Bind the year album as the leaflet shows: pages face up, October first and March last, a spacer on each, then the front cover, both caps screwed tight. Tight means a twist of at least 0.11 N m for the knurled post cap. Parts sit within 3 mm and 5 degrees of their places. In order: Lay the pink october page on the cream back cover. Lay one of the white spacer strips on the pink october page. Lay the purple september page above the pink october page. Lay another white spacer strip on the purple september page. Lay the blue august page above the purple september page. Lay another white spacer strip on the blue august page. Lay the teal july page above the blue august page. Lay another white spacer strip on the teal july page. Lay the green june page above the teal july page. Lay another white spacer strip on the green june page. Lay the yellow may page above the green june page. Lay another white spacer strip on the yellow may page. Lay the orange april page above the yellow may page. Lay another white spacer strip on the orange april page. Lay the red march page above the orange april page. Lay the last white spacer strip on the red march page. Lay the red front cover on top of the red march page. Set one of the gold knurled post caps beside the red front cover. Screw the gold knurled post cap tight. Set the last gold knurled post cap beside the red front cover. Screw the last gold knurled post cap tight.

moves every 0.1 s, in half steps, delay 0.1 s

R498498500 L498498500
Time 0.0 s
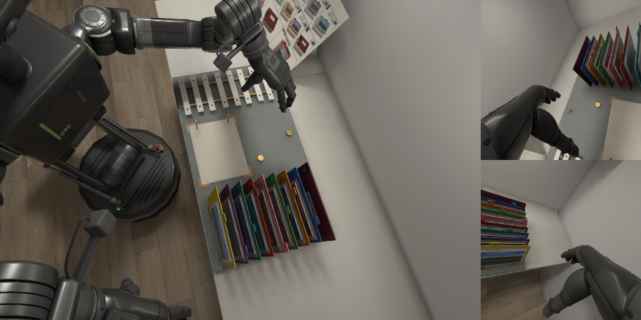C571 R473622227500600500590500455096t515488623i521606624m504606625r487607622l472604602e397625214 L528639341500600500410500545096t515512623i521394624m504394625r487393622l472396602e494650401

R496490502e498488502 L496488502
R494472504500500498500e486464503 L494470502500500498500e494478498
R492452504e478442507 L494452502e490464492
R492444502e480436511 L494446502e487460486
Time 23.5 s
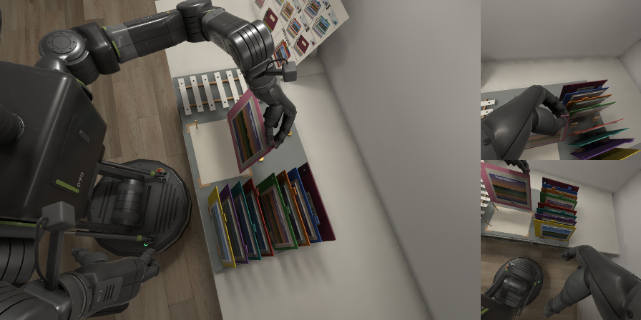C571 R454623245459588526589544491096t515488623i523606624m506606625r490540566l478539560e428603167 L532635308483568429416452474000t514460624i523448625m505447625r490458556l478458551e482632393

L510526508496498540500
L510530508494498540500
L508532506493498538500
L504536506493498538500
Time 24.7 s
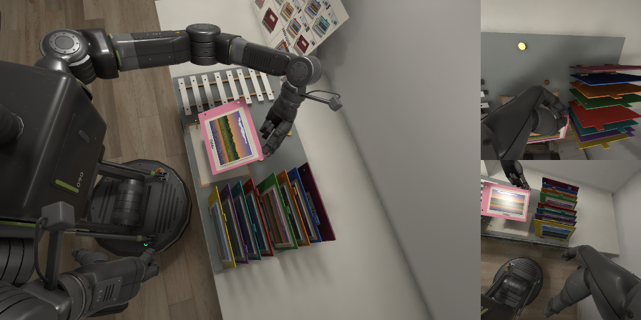C571 R454623245459588526589544491096t515488623i523606624m506606625r490540566l478539560e428602167 L530659310445525420482403482000t514460624i523449625m505447626r490457556l478458551e486644382

L472554501495498534500
L476546503495498530500
L482534503497500522500
L488520502499500514500
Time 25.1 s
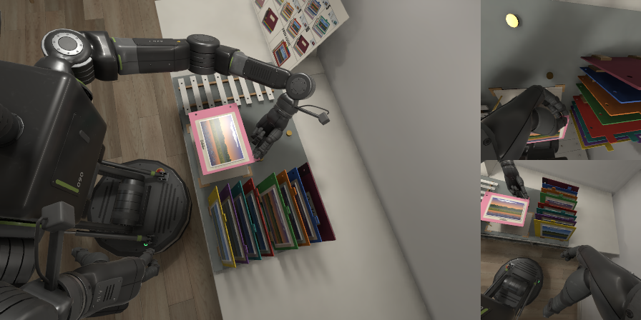C571 R454623245459588526589544491096t515488623i523606624m506606625r490540566l478539560e428602167 L525669310442509419505401485000t514460624i523449625m505447626r490457556l478458551e484651381

L494510500
L496502500
L498498500500500500500
hold
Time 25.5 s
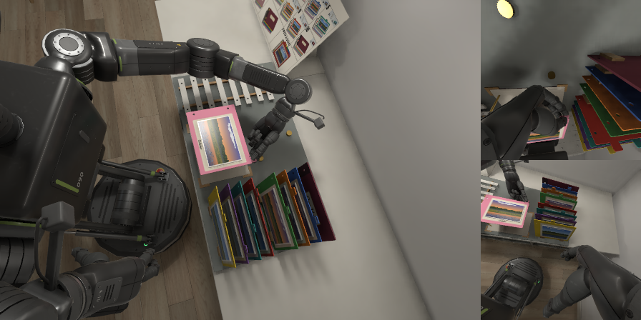C571 R454623245460588526589544491096t515488623i523606624m506606625r490540566l478539560e428602167 L525671310442506419509401486000t514460624i523449625m505447626r490457556l478458551e484652381

Li499505498m500512493
L498502502
L498508502500502498500
L500516502502502498500
L500522500504502496500
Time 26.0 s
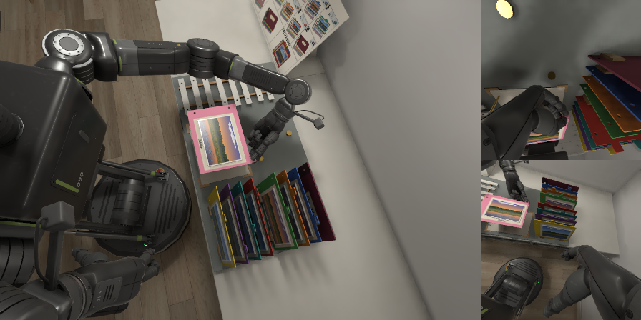C571 R454623245459588526589544491096t515488623i523606624m506606625r490540566l478539560e428602167 L525673310442507419509401486000t514460624i524449625m505447625r490457556l478458551e484652380

L500524500
L500522500502500496500
L500516502
L500510502
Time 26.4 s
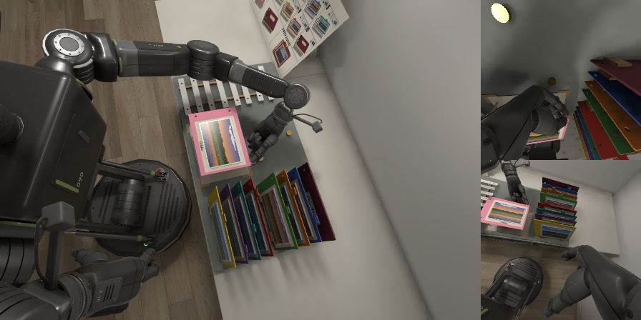C571 R454623245459588526589544491096t515488623i523606624m506606625r490540566l478539560e428602167 L525678310441509420506401484000t514460624i524449625m505447625r490457556l478458551e484654380

hold
L498500500
hold
hold
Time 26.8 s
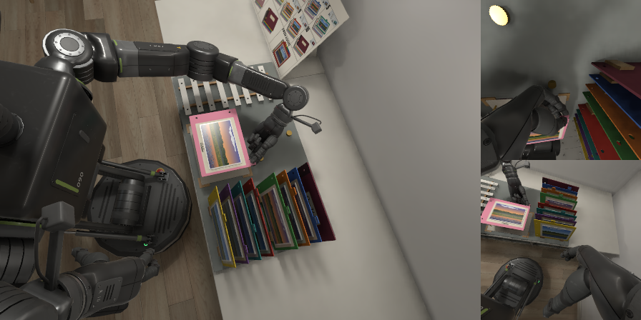C571 R454623245459588526589544491096t515488623i523606624m506606625r490540566l478539560e428602167 L525679310441510420506401484000t514460624i524449625m505447625r490457556l478458551e483654380

hold
hold
L498498500
L498500500498500500500
L496500500498498498500
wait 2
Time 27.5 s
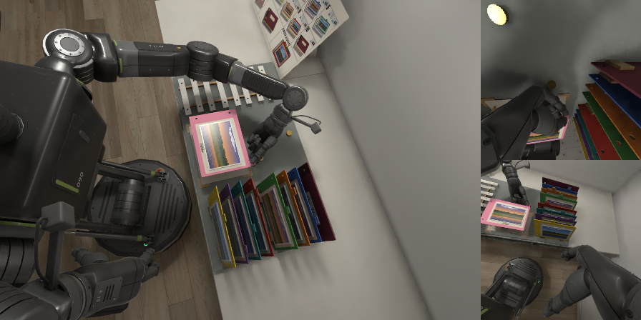C571 R454623245459588526589544491096t515488623i523606624m506606625r490540566l478539560e428602167 L525679310442509419505401485000t514460624i524449625m505447625r490457556l478458551e483655381

L498498500
hold
Lt504482493m500513492
hold
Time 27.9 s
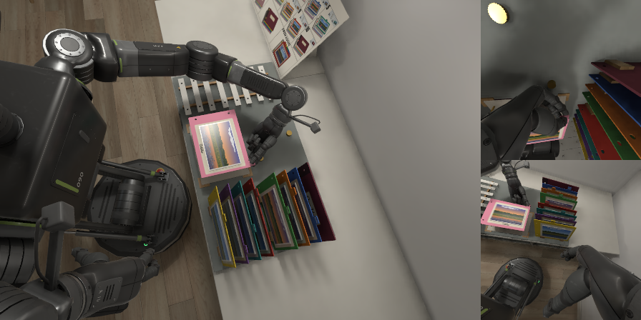C571 R454623245459588526589544491096t515488623i523606624m506606625r490540566l478539560e428602167 L525679310442509419505401485000t514460624i524449625m506447625r490457556l478458551e483655380

hold
L498498502498500500500
hold
L498500502
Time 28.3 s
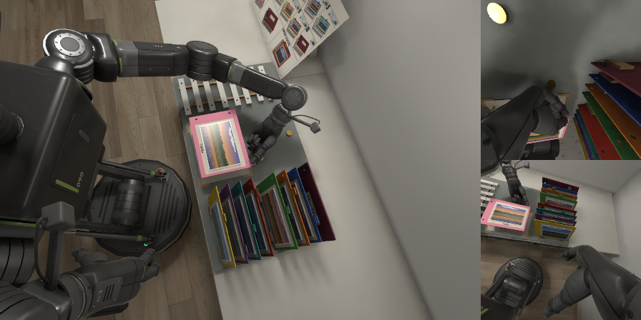C571 R454623245459588526589544491096t515488623i523606624m506606625r490540566l478539560e428602167 L525679310442509419505401486000t515460624i524449625m507447625r490457556l478458551e483655381

L498500500
L498504500
L498504500
L498506502
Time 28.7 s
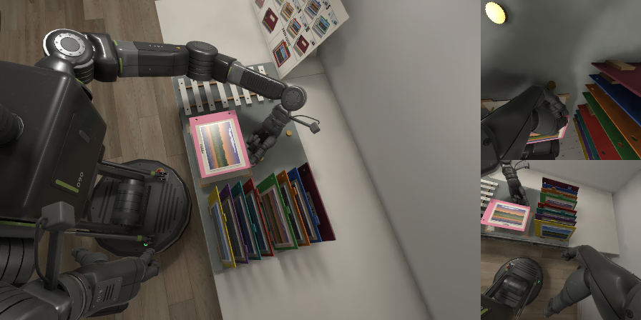C571 R454623245459588526589544491096t515488623i523606624m506606625r490540566l478539560e428602167 L525680310442509419505401486000t515460624i524449625m507447625r490457556l478458551e483656380

L498506502
L498506500
L498506500
L498504500
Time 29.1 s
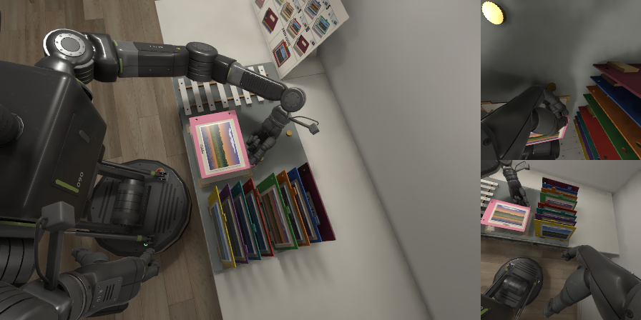C571 R454623245459588526589544491096t515488623i523606624m506606625r490540566l478539560e428602167 L525682310442509419505401486000t515460624i524449625m507447625r490457556l478458551e482656380

L498504502
hold
hold
hold
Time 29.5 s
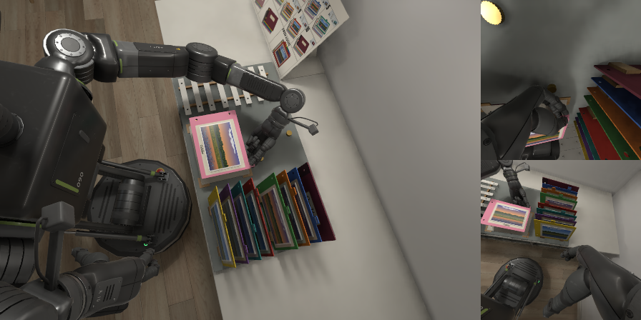C571 R454623245459588526589544491096t515488623i523606624m506606625r490540566l478539560e428602167 L525683310442509419505401486000t515460624i524448625m507448625r490457556l478458551e482656380

hold
hold
L498498500500498500500
hold
hold
L498496502
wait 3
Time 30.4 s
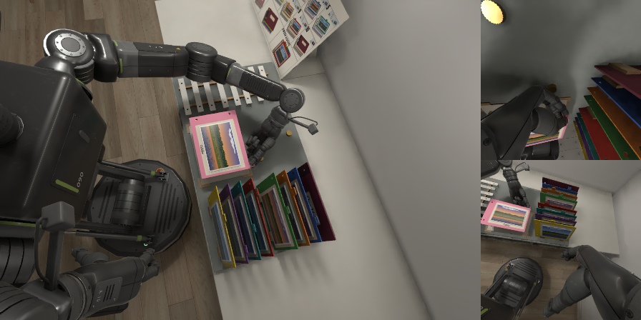C571 R454623245459588526589544491096t515488623i523606624m506606625r490540566l478539560e428602167 L525683310443509418505401486000t515460624i524448625m507448625r490457556l478458551e482657381

hold
L496498502500498500500
hold
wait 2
L498498500
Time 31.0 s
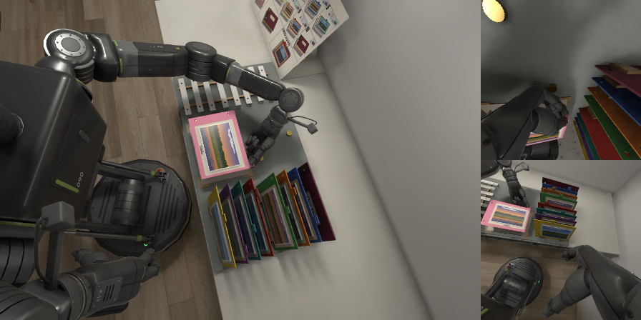C571 R454623245459588526589544491096t515488623i523606624m506606625r490540566l478539560e428602167 L525683310444509418505401486000t515460624i524448625m507447625r490457556l478458551e482657381

hold
hold
hold
L498498500498498500500
L498498502496498498500
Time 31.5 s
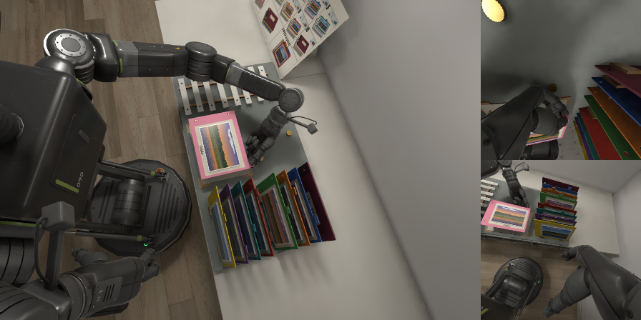C571 R454623245459588526589544491096t515488623i523606624m506606625r490540566l478539560e428602167 L525683310444508418505401486000t515460624i524448625m507447625r490457556l478458551e481657381

L498498502492500498500
L498496502488500498500
L498498500484500497500
L498498502484500497500
